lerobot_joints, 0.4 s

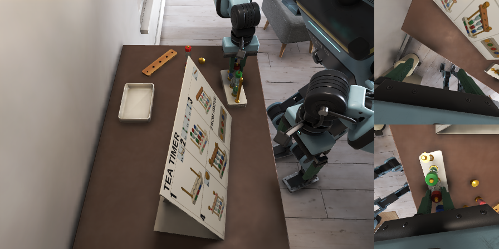R joints 137 27 -92 113 -79 89 10, 440 -74 108, 0 0 -100, 97 -25 0, 23. L joints 156 59 -102 102 109 -101 43, 494 337 208, 0 0 -100, 0 -100 0, 110. Torso joints 276. Base. Camera 847 589 809, -19 -56 -80, -94 33 -1
{"right_j1.pos": 137.3, "right_j2.pos": 27.2, "right_j3.pos": -92.1, "right_j4.pos": 113.4, "right_j5.pos": -78.8, "right_j6.pos": 89.1, "right_j7.pos": 10.1, "right_grip.pos": 21, "left_j1.pos": 156.4, "left_j2.pos": 59.0, "left_j3.pos": -102.4, "left_j4.pos": 102.3, "left_j5.pos": 108.7, "left_j6.pos": -100.9, "left_j7.pos": 43.4, "left_grip.pos": 100, "t1.pos": 276.3, "forward.pos": 0.0, "left.pos": 0.0, "turn_left.pos": 0.0}

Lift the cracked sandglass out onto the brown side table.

{"right_j1.pos": 141.7, "right_j2.pos": 26.8, "right_j3.pos": -87.7, "right_j4.pos": 110.6, "right_j5.pos": -72.7, "right_j6.pos": 94.1, "right_j7.pos": 8.9, "right_grip.pos": 18, "left_j1.pos": 156.4, "left_j2.pos": 59.1, "left_j3.pos": -102.4, "left_j4.pos": 102.3, "left_j5.pos": 108.7, "left_j6.pos": -100.9, "left_j7.pos": 43.4, "left_grip.pos": 100, "t1.pos": 276.3, "forward.pos": 0.0, "left.pos": 0.1, "turn_left.pos": 0.0}
